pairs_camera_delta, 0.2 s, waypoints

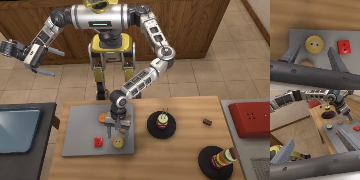R -361 -122 807, 94 28 19, -16 86 -48, 110. L -80 220 814, -6 88 46, -98 -13 12, 69. Camera 1732, -3 -53 -85

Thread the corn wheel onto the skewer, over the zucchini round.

R: position x=+0 y=+0 z=+0 rotation rx=+0.0 ry=+0.0 rz=-0.1 | L: position x=+0 y=+0 z=+0 rotation rx=-0.2 ry=+0.0 rz=+0.0
